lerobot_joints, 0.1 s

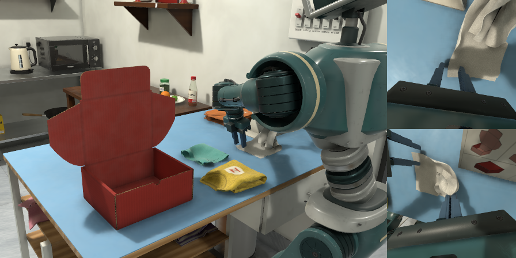R joints 74 66 -84 102 -90 77 -172, 445 -313 104, 2 17 -99, 44 -88 -14, 2. L joints 74 -18 -100 34 97 -62 -42, 513 -168 23, 0 -30 -96, -100 2 0, 34. Torso joints 409. Base. Camera -428 869 570, 72 -60 -33, -63 -78 3
{"right_j1.pos": 74.4, "right_j2.pos": 66.3, "right_j3.pos": -84.1, "right_j4.pos": 101.7, "right_j5.pos": -90.3, "right_j6.pos": 76.7, "right_j7.pos": -172.0, "right_grip.pos": 2, "left_j1.pos": 74.0, "left_j2.pos": -18.0, "left_j3.pos": -99.5, "left_j4.pos": 33.8, "left_j5.pos": 96.7, "left_j6.pos": -61.5, "left_j7.pos": -41.7, "left_grip.pos": 31, "t1.pos": 409.0, "forward.pos": 0.0, "left.pos": 0.0, "turn_left.pos": 0.0}

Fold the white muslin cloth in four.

{"right_j1.pos": 74.4, "right_j2.pos": 66.3, "right_j3.pos": -84.1, "right_j4.pos": 101.7, "right_j5.pos": -90.3, "right_j6.pos": 76.7, "right_j7.pos": -172.1, "right_grip.pos": 0, "left_j1.pos": 73.7, "left_j2.pos": -18.3, "left_j3.pos": -99.5, "left_j4.pos": 33.1, "left_j5.pos": 96.7, "left_j6.pos": -61.5, "left_j7.pos": -42.0, "left_grip.pos": 31, "t1.pos": 409.0, "forward.pos": -0.1, "left.pos": 0.0, "turn_left.pos": 0.0}
